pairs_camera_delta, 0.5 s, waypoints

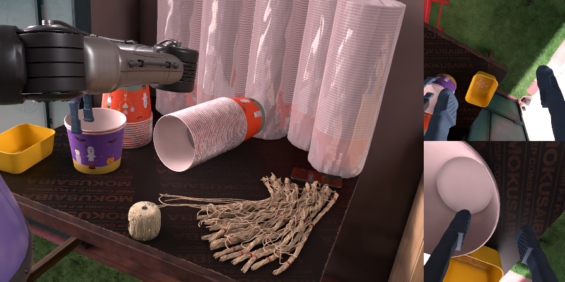R -349 -51 1203, -6 87 48, -19 46 -86, 60. L -579 -238 903, -8 90 42, -94 7 -33, 100. Camera 659, 8 -90 -42

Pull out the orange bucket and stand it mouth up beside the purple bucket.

R: position x=-2 y=+18 z=+7 rotation rx=-0.1 ry=+0.0 rz=-0.1 grip=-38 | L: position x=+0 y=+0 z=+0
